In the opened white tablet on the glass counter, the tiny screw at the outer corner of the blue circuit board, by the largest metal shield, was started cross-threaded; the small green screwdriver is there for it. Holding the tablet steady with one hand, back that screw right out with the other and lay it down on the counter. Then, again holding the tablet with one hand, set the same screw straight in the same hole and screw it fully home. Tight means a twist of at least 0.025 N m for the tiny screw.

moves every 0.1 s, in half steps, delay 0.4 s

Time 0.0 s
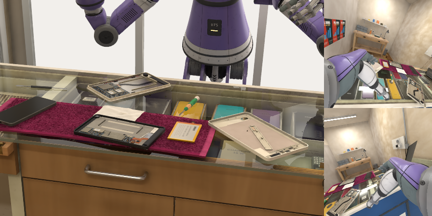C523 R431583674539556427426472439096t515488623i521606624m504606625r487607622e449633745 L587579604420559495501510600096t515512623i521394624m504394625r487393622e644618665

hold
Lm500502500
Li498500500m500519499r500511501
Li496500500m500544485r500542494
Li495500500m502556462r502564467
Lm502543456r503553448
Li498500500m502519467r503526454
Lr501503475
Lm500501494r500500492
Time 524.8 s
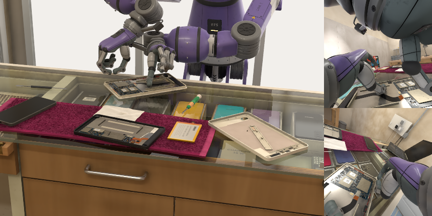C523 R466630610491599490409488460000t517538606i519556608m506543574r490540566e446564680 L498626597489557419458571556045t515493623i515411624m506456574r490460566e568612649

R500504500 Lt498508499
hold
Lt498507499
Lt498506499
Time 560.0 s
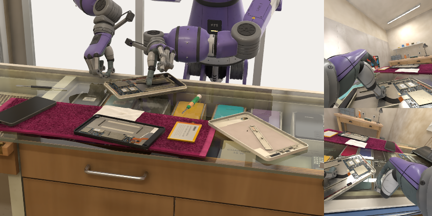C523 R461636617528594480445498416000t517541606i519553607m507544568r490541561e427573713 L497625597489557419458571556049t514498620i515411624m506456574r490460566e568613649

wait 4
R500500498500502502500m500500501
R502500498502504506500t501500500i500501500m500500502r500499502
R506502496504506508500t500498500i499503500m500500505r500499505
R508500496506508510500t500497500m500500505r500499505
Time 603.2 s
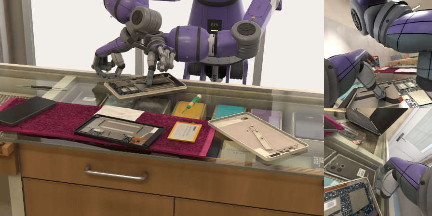C523 R462636617494600502407493536000t518538607i519556607m506543574r490541566e456569671 L497625597488557419458571556049t514498619i515411624m506456574r490460566e568612649

R500504500 Lt496511499
Lt496507499
R500504500
R500504500 Lt496511498
R498504500
Lt496508499
R500502498 Lt496508499
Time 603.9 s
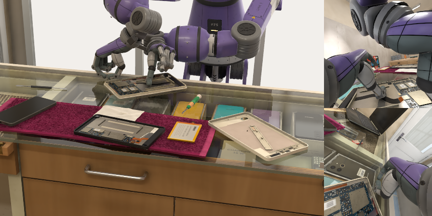C523 R462636617494600502407493536000t518538607i519556607m506543574r490541566e456569671 L497625597488557419458571556049t514498620i515411624m506456574r490460566e568612649

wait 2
Lt496511498
Lt496507498
hold
Lt496507499
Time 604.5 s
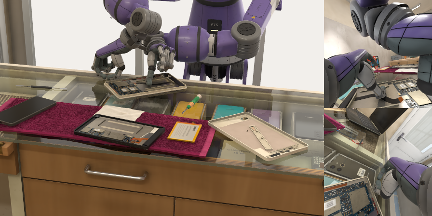C523 R462637617494600502407493536000t518538607i519556607m506543574r490541566e456569670 L497625597488557419458571556049t514498620i515411624m506456574r490460566e568612649

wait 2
Rt500505500i501496500 Lt495511499
hold
Ri501496500
Rt500501498i500498499 Lt496507498
Rt500503497i500497498m500500497r500500498
Rr500500497 Lt496508498
Rt500503499m500500497
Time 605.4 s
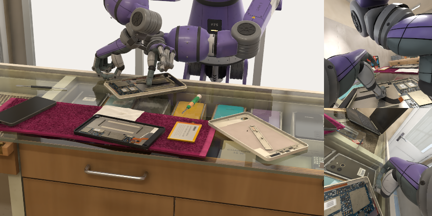C523 R462637617494600502407493536000t518541607i519553608m506544574r490541566e456569670 L497625597488557419458571556050t513498620i515411624m506456574r490460566e568612649

Rm500500497r500500497
Rm500500497r500500497 Lt495508499
Rm500500497
Rm500500497r500501498 Lt496507499
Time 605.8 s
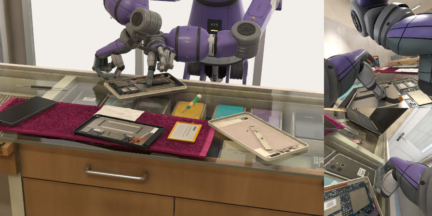C523 R462637617494600502407493536000t517541606i519552607m506544571r490541563e456569670 L497625597488557419458571556049t513498619i515411624m506456574r490460566e568613649

Ri500498500 Lt496510499
Rm500500499
Ri500498499m500500501 Lt496511499
Ri501497498r500500501 Lt496509498
